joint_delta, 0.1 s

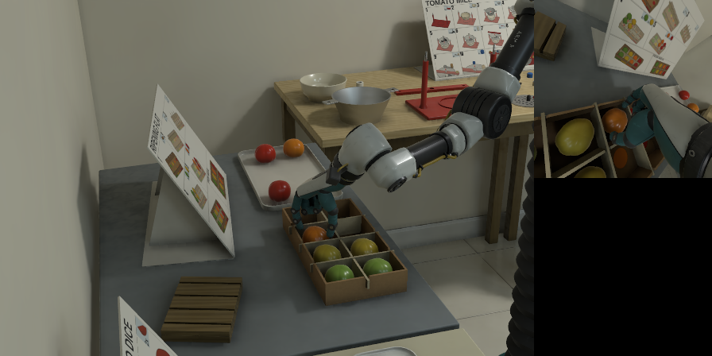R joints 38 3 51 -34 -78 77, 587 -355 55, 1 0 -100, 28 -96 1, 36, tips 15 11 125, 15 81 125, 6 44 65, -10 42 58, -22 41 53. Torso joints 419. Base. Camera 1482 531 749, -60 -69 -42, -74 67 -5

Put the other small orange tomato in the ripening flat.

R492509557512456477501t500498500i500504500m500499506r500500501l501499502 B500500500
